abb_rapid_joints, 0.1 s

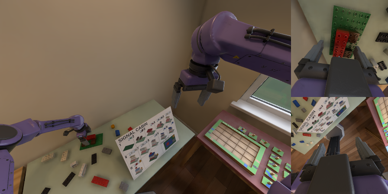R joints 152 50 65 110 -1 -127 101, 377 -195 519, 0 0 -100, 0 -100 0, 94. L joints 103 38 25 73 -40 -50 -56, 547 391 45, 1 0 -100, -99 -16 -1, 94. Torso joints 825. Base. Camera 134 -9 770, 75 -8 -65, -11 -99 0
T_ROB_R: MoveAbsJ [152.4,49.9,65.4,109.7,-0.7,-127.4,101.0], vmax, fine, tool0;
T_ROB_R: g_MoveTo 94.0;
T_ROB_L: MoveAbsJ [102.8,38.4,25.5,72.7,-40.2,-49.6,-55.9], vmax, fine, tool0;
T_ROB_L: g_MoveTo 93.6;
Set_torso [825.2];
Set_base [0.0,0.0,0.0];

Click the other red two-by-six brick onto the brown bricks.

T_ROB_R: MoveAbsJ [152.4,50.0,65.4,109.8,-0.7,-127.4,101.0], vmax, fine, tool0;
T_ROB_L: MoveAbsJ [108.3,39.2,22.8,78.4,-41.1,-49.8,-52.0], vmax, fine, tool0;
